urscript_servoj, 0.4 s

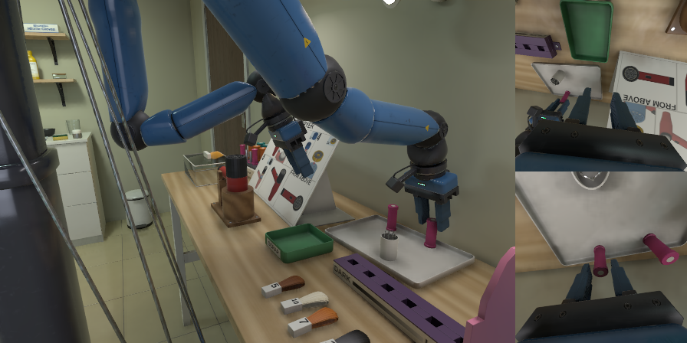R joints -11 35 46 -2 -64 6, 675 -111 67, 27 2 -96, -9 100 0, 36. L joints -21 -8 121 -1 -88 15, 444 78 174, 40 -13 -91, 12 99 -9, 37. Torso joints 785. Base. Camera 59 -587 377, 36 90 -26, 93 -38 -3
servoj([-0.1860, 0.6052, 0.7952, -0.0338, -1.1241, 0.1052]) # right
rq_move(157) # right
servoj([-0.3731, -0.1331, 2.1091, -0.0216, -1.5415, 0.2635]) # left
rq_move(154) # left
set_torso([0.785])
set_base([0.000, 0.000, 0.0000])

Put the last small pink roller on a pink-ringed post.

servoj([-0.1858, 0.6109, 0.7683, -0.0339, -1.1015, 0.1061]) # right
rq_move(194) # right
set_base([0.000, 0.000, -0.0001])
